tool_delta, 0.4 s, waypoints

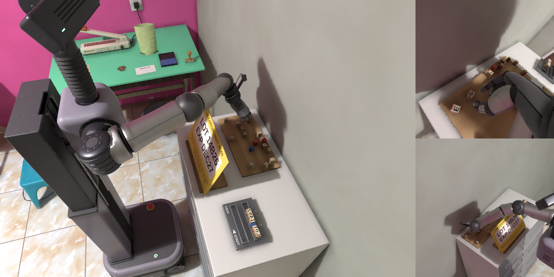R 151 840 835, 23 91 35, 50 20 -84, 12, tips 12 22 104, 13 57 105, 5 36 62, -8 34 55. Base. Camera 899, -1 76 65, 100 2 0

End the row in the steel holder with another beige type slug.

R500499504501500500501t500500500i500500500m500500500r500500500 B500500500
